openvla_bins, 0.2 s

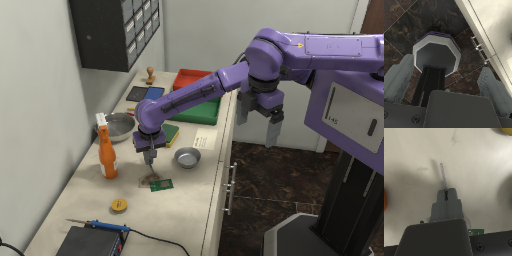R -144 103 1212, -10 69 71, 93 -19 32, 3. L 156 4 889, -1 79 61, -57 -51 65, 94. Camera 854, 1 -79 -61

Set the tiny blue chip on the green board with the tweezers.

132 131 128 123 146 136 8 128 128 128 128 128 128 255
